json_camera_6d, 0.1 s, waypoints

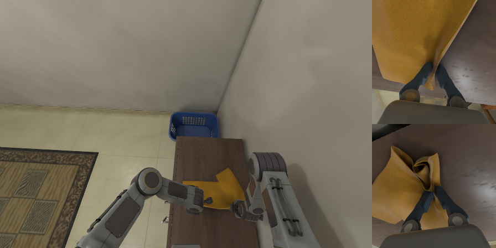R 261 442 709, 0 45 89, -8 89 -45, 3. L 31 425 719, 0 45 89, -9 89 -45, 4. Base. Head 0 63. Camera 850, 0 -46 -89
{"right": {"position": [0.261, 0.442, 0.709], "rotation": [0.997, 0.072, -0.035, -0.080, 0.892, -0.445], "gripper": 0.003}, "left": {"position": [0.031, 0.425, 0.719], "rotation": [0.996, 0.077, -0.039, -0.086, 0.891, -0.447], "gripper": 0.004}, "base": [0.000, 0.000, 0.000], "head": [0.000, 1.098]}

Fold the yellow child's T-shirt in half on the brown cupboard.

{"right": {"position": [0.261, 0.433, 0.702], "rotation": [0.997, 0.070, -0.040, -0.081, 0.888, -0.453], "gripper": 0.000}, "left": {"position": [0.031, 0.411, 0.715], "rotation": [0.996, 0.077, -0.042, -0.087, 0.888, -0.452], "gripper": 0.000}, "base": [0.000, 0.000, -0.001], "head": [0.010, 1.094]}
